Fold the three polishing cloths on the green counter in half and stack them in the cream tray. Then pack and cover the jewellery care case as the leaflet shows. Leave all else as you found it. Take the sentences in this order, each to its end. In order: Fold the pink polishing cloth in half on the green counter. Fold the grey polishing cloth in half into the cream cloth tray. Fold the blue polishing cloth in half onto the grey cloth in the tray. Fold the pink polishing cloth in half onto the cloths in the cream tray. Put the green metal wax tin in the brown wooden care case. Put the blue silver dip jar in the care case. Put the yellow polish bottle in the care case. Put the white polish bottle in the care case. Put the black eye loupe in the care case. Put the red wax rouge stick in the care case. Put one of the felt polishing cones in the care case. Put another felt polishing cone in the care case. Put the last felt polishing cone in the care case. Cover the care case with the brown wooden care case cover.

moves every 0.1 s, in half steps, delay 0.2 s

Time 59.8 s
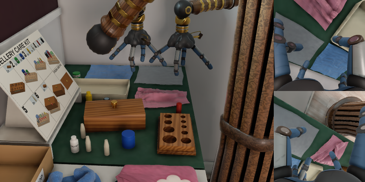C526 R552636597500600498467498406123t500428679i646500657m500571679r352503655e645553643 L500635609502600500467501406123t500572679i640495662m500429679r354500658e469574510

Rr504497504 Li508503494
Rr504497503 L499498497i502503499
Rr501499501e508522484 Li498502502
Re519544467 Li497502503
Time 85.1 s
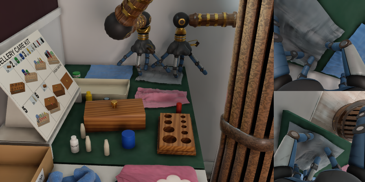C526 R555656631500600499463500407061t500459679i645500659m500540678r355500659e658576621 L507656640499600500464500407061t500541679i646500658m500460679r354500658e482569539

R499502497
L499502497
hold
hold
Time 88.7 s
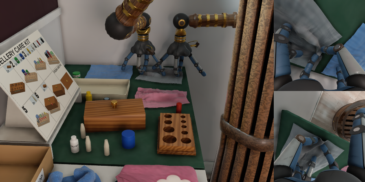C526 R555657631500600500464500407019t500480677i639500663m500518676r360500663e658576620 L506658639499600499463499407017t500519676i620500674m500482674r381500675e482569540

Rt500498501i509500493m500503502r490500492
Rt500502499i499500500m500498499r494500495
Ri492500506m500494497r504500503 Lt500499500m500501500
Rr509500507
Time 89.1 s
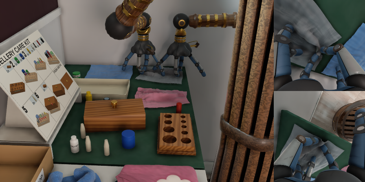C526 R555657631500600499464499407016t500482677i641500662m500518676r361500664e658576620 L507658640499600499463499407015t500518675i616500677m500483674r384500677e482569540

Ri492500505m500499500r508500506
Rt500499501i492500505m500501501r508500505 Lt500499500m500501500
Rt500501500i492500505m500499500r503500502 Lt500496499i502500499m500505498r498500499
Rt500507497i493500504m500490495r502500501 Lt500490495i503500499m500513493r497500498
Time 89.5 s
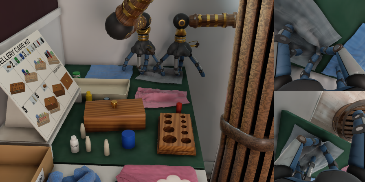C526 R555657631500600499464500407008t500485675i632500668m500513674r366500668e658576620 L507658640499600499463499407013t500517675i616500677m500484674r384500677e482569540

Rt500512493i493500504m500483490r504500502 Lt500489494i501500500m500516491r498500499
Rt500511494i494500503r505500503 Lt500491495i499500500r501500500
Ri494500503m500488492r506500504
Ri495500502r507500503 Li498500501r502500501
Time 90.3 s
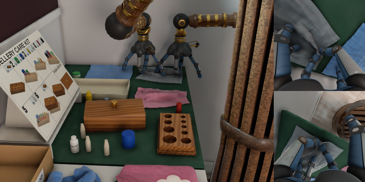C526 R555657631500600499464500407000t500489674i616500677m500508672r378500675e658576620 L507658640499600499463499407000t500511674i617500677m500491672r384500677e482569540

Ri499500500r503500501
Rr502500501
Rr502500501 Lt500490494i499500500m500513492
Rr502500501
hold
L499498497
R499494497 L499494497
R499488497 L498488495
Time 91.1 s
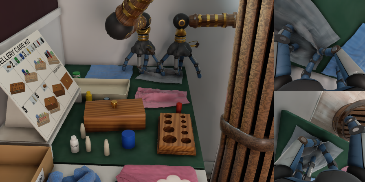C526 R555657631500600499464500407000t500489674i615500677m500508673r384500677e658576620 L507658640499600499463499407000t500511675i616500677m500491673r384500677e482569540

R500482496 L498482495
R500478496 L499476493
R500474496 L499472493
R500472496 L499472493
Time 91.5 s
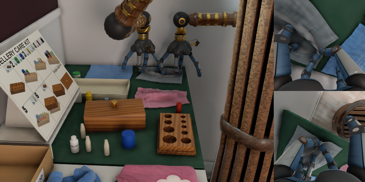C526 R555655630500600499464500407000t500489674i615500677m500508673r384500677e658576621 L506655639499600499463499407000t500511675i616500677m500491673r384500677e482569539

R499472497 L497472494501500498500
R499474497 L498472495
R498474495 L499474493
R500476496 L499476493
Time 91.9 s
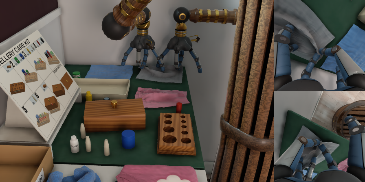C526 R555649630500600500464500407000t500489674i615500677m500508673r384500677e658574622 L506649638500600500463500407000t500511675i616500677m500491673r384500677e480569538

R500482496 L498482495
R499490497 L499488497
hold
R501498498
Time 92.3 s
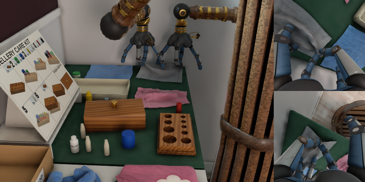C526 R554645630500600499464500407000t500489674i615500677m500508673r384500677e658573623 L506645637500600500463500407000t500511675i616500677m500491673r384500677e478568537

hold
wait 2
R499498497502500501500e494514486
Re491528469
Re491534461
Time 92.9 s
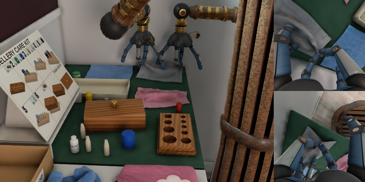C526 R554644630500600499464500407000t500489674i615500677m500508673r384500677e658573623 L506644637500600500463500407000t500511675i616500677m500491673r384500677e478568537

R501500498e489534461
Re485532459
Re486522470
hold
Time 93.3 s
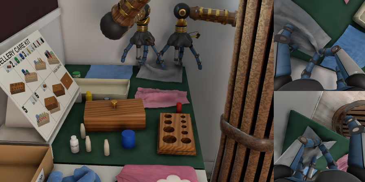C526 R554644630500600500464500407000t500489674i615500677m500508673r384500677e658580615 L506644637500600500463500407000t500511675i616500677m500491673r384500677e478568537

hold
R500494496 L498494495
R499486493501498498500 L497488492502498501500
R495476488501496498500 L494478486502494501500
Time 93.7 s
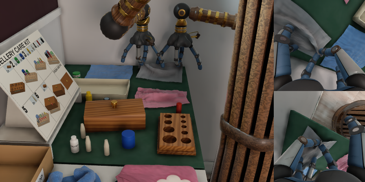C526 R554644630500600500463500407000t500489674i615500677m500508673r384500677e657583611 L506644637500600500463500407000t500511675i616500677m500491673r384500677e478568537

R490470484500494500500 L490470479500494500500e484496487
R486464479500492500500 L484464474500494500500e480494483
R483460476500492500500 L481462472500492500500
R480460474500494500500e478482529 L479464471
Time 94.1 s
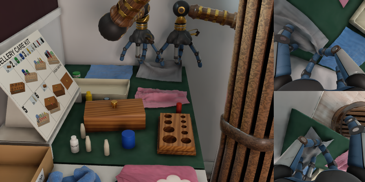C526 R553640628500600500466500406000t500489674i615500677m500508673r384500677e655582612 L504640635500600500466500406000t500511675i616500677m500491673r384500677e476569534

R479464476501496498500e477470544 L479466471498496499500
R478466477e476464551 L477466470498496499500
R476468476500498500500e474462550 L476468472
R473468475e471462548 L474470471
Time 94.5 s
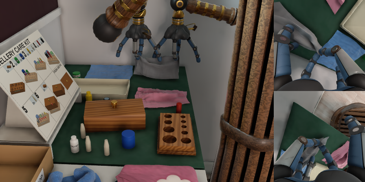C526 R549632623501600501471501404000t500489674i615500677m500508673r384500677e651579618 L500632629500600501470501404000t500511675i616500677m500491673r384500677e472569528

R470468475e465460547 L472470472
R468470475e459460544 L468470470
R465474475e457458541 L465472471
R464480474e456458538 L465478471
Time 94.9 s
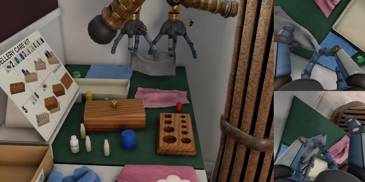C526 R543625618501600501471502404000t500489674i615500677m500508673r384500677e645570629 L494626623500600501471501404000t500511675i616500677m500491673r384500677e468568522

R464486474e455462531 L465482471
R465490473e455478517 L464486470
R465490473e457492505 L464490470
R463492472e457500496 L464492470
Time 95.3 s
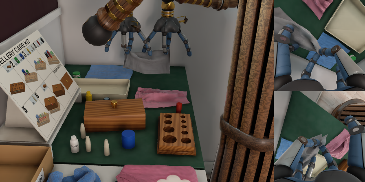C526 R535621613501600501471501404000t500489674i615500677m500508673r384500677e635561637 L486621617500600501471501404000t500511675i616500677m500491673r384500677e464568516

R463494472e456500493 L464492470
R463494472e456498493 L461492471e474480473
R463494472499500502500e456498493 L461494471e462468474
R461496471 L459494470e469474473
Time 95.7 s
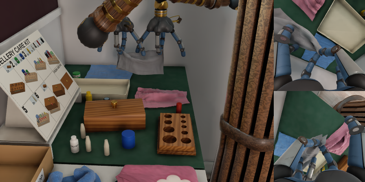C526 R527619608501600501471501404000t500489674i615500677m500508673r384500677e624560637 L479619611500600501471500404000t500511675i616500677m500491673r384500677e461568509

R461498471 L462496469e482488473
R463498472 L463496472e489494474
R464498474 L463496472e490496475
R464498474 L463498472e490494475
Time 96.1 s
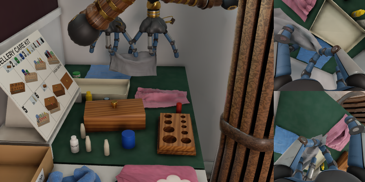C526 R517619600501600500471501404000t500489674i615500677m500508673r384500677e614560635 L468618604500600500471500404000t500511675i616500677m500491673r384500677e455563501

R465498473 L463498472
R464498474499500502500 L461498471497500501500
R464498474497500501500 L460498473
R464498474497500501500 L462498474497500501500
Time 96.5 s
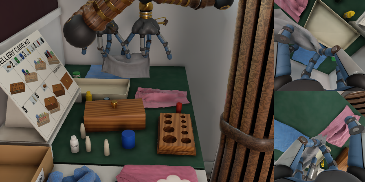C526 R509618595501600500471501404000t500489674i615500677m500508673r384500677e604559632 L461618599500600500471500404000t500511675i616500677m500491673r384500677e453562494

R465500473 L462496474
R465500473496500503500 L462496474497498501500
R462498474 L462498474496500503500
R464498474497500501500 L462498474495500502500
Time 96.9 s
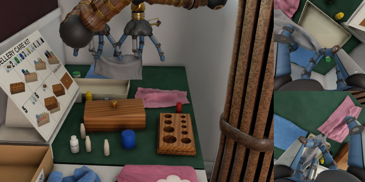C526 R500619589501600499471499404000t500489674i615500677m500508673r384500677e595558628 L450618592500600499471499404000t500511675i616500677m500491673r384500677e452561489

R464498474497500501500 L462498474e486484488
R464498474495500502500 L462498474496500500500e486482488
R462498474 L462498474496500500500e488484492
R464498474496500503500 L461498475495500502500
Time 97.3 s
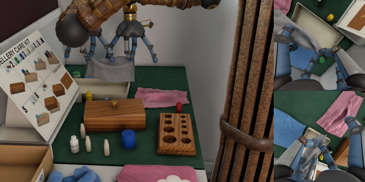C526 R492619584501600496471497404000t500489674i615500677m500508673r384500677e587557624 L442618587500600496472496404000t500511675i616500677m500491673r384500677e449559485

R465498475495500502500 L461496475495500502500
R468498479495500502500 L466496478
R473498479496500503500 L472498481497500501500
R481498484 L481498485
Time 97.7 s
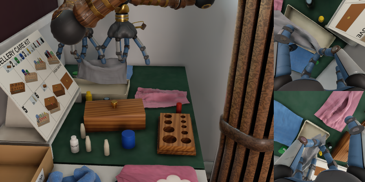C526 R482619578501600492471493404000t500489674i615500677m500508673r384500677e579555620 L432618580500600492471492404000t500511675i616500677m500491673r384500677e447556483

R491498491499500502500 L491498491497500501500
L497498496
hold
L504496500
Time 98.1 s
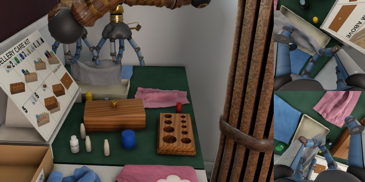C526 R477619574500600491471491405000t500489674i615500677m500508673r384500677e575554617 L427618577500600490472491405000t500511675i616500677m500491673r384500677e446555481

R503498499
hold
hold
hold
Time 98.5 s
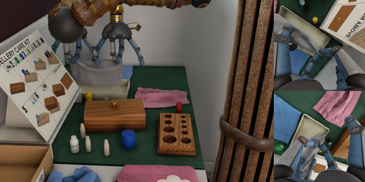C526 R477619574500600490471491405000t500489674i615500677m500508673r384500677e575554617 L427618577499599490472490405000t500511675i616500677m500491673r384500677e446554481

R504498500 L506498501
hold
hold
hold
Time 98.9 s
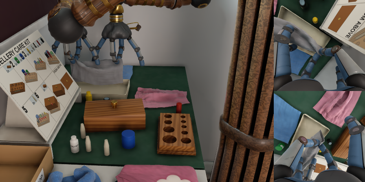C526 R477619574500600490471491405000t500489674i615500677m500508673r384500677e575554617 L427618577499599490472490405000t500511675i616500677m500491673r384500677e446554481

hold
hold
hold
R504500497497500501500 L501498498
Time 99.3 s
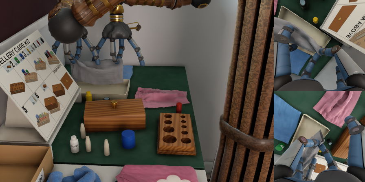C526 R477619574500600490471491405000t500489674i615500677m500508673r384500677e575554617 L427618577499599490472490405000t500511675i616500677m500491673r384500677e446555482

R505502496 L500502496498500499500
R505504494497500501500e497498501 L499506493496502500500
R506508492496500500500 L497508492496502500500
R506508492493500501500 L494508490496502500500
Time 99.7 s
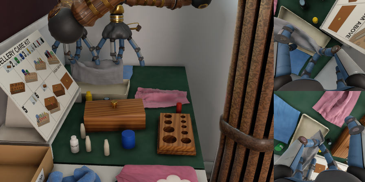C526 R477619574500599489471490405000t500489674i615500677m500508673r384500677e575554617 L427618577499599490472490405000t500511675i616500677m500491673r384500677e446554482

R507508490 L494508490495502502500
R507510490496500500500 L496508491495502502500
R507510490495500502500 L497508492496502500500
R506506492495500502500 L497506492496502500500
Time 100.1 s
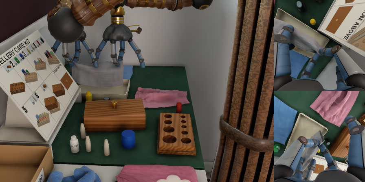C526 R478621572500599486471486405000t500489674i615500677m500508673r384500677e577556617 L425621575499599486470486406000t500511675i616500677m500491673r384500677e446554482

L498502495
R505500498 L501500498
hold
hold
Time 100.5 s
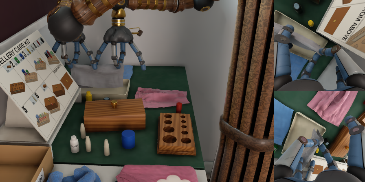C526 R478623570499598482472483406000t500489674i615500677m500508673r384500677e578557616 L424623574499599483469483406000t500511675i616500677m500491673r384500677e446554483

hold
hold
hold
hold
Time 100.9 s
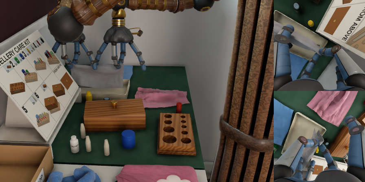C526 R478623570499598482472483406000t500489674i615500677m500508673r384500677e578558616 L424623573499599483469483407000t500511675i616500677m500491673r384500677e446554483

hold
hold
hold
hold
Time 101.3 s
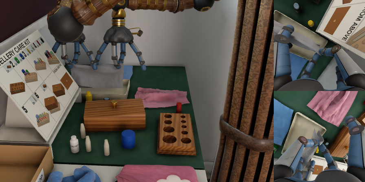C526 R478623570499598482472483406000t500489674i615500677m500508673r384500677e578558616 L424623574499599483469483407000t500511675i616500677m500491673r384500677e446554483

hold
R504498497497500501500 L502498496497500501500
R505500496496500500500 L503498495496500500500e492488512
R504500493491500500500 L504498493493500501500e487480516
R506500489488500501500 L503500490488500501500e485476521
R506502489488500501500 L503502490486500502500e484474526
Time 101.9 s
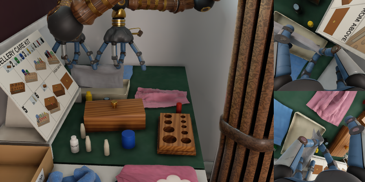C526 R478623570499598481472481406000t500489674i615500677m500508673r384500677e578558616 L424623573499598481469482407000t500511675i616500677m500491673r384500677e445553483

R505506491487500500500 L505504491486500502500e487474529
R505508494486500502500 L504506493488500501500e487476529
R505508494487500503500 L503508495488500501500e490478528
R505510494491500500500 L505508496490502502500e492480529
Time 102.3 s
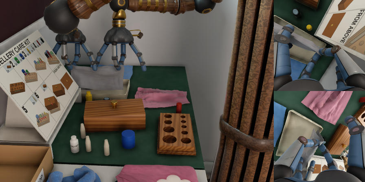C526 R479624568499596473472474408000t500489674i615500677m500508673r384500677e580560616 L424624571499596473469474409000t500511675i616500677m500491673r384500677e442548487

R504510497493500501500 L504508497493502501500e492480528
R505512498495500502500 L504510497494500499500e494484524
R504510500496500500500 L501510498496498500500e493484521
R504512500 L502512501497500501500e494486520
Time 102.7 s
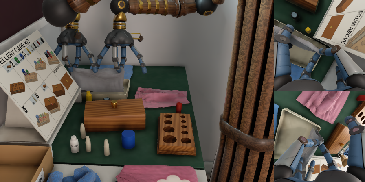C526 R479626566499594465472466410000t500489674i615500677m500508673r384500677e582562615 L425626570498594465468466411000t500511675i616500677m500491673r384500677e440543492

R505514503 L503512504e496488516
R505518507 L503514506e501496516
R505520512502500501500 L503516508503500499500e505506516
R504520513504500502500 L503520515504500500500e507510517
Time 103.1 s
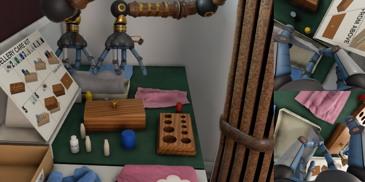C526 R479630566499593463472464411000t500489674i615500677m500508673r384500677e583564614 L425629570498593462468464412000t500511675i616500677m500491673r384500677e439540495

R504522518504502500500 L502522517504500500500
R503522520504502500500 L502522517504500500500
R504520518504500500500 L502518517504500500500
R504518518504500500500 L502516517504500500500
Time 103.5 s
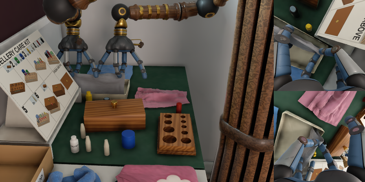C526 R479634569499593464472465411000t500489674i615500677m500508673r384500677e584565614 L425634573498593464468466412000t500511675i616500677m500491673r384500677e440542497

R504516518504500500500 L504516518506500501500
R506516519506500501500 L504516518
R506516519507500499500 L504514518506500501500
R505516521507500499500 L503514520506500501500
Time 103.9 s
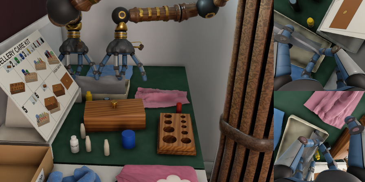C526 R480639573499594467471468410000t500489674i615500677m500508673r384500677e584565614 L425639577499595467468469411000t500511675i616500677m500491673r384500677e441544500

R503514520 L502514519506500501500
R503514520504500500500 L503514520
R505514521506500501500 L503514520504500500500
R505514521506500501500 L503512520506500501500
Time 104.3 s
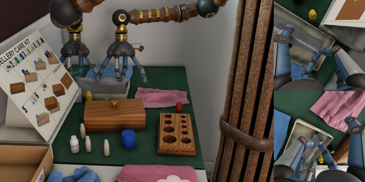C526 R480643578499596470471471409000t500489674i615500677m500508673r384500677e584565614 L425643581499596471468472409000t500511675i616500677m500491673r384500677e443546502

R505512521507500499500 L503512520506500501500e512514515
R504512522 L502512521506500501500e513514518
R504512522506500501500 L503512520506500501500
R503510520506500501500 L504510518506500501500
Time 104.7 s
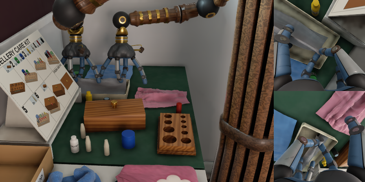C526 R480646582499596474471475408000t500489674i615500677m500508673r384500677e584565614 L426646586499597474468475409000t500511675i616500677m500491673r384500677e445548505

R505508516504500500500 L502506517504500500500
R505504512504500500500 L501504512
R503502506 L502502505502500501500
L502498501
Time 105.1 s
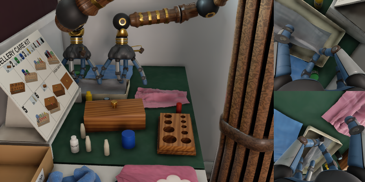C526 R480649587499597478472478407000t500489674i615500677m500508673r384500677e584565614 L426649591499597478469479408000t500511675i616500677m500491673r384500677e446550508

L503496499502500501500
hold
hold
R504498505500496500500 L501498503
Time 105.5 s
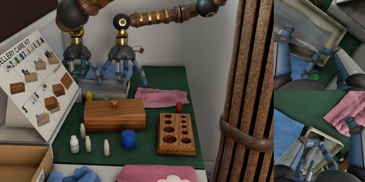C526 R480650588499598479472479406000t500489674i615500677m500508673r384500677e584564615 L426649591499598479469479407000t500511675i616500677m500491673r384500677e447550508

R503498508502494501500 L501496507503502499500
R502496510504492502500 L503496511
R503496511503488504500e492486507 L503496511502500501500
R503496511501490503500 L502496510502500501500
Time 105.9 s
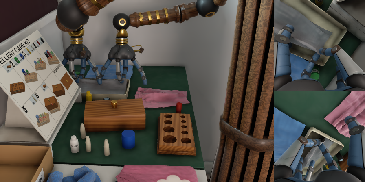C526 R480649589499598479474480406000t500489674i615500677m500508673r384500677e584564615 L426649592499598480468480407000t500511675i616500677m500491673r384500677e447550508

R504496509502492501500 L501496507
L503496504
hold
hold
